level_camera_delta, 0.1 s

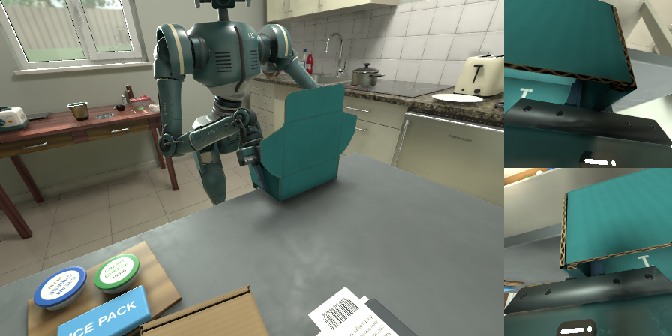R 28 374 597, 27 85 -45, 86 0 52, 9. L 235 375 704, 32 85 -42, 86 -7 51, 21. Base. Camera 1203, -2 47 88, 100 4 0

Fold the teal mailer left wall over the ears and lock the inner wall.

R500513498500499500497 L502518498499499498492 B500500500
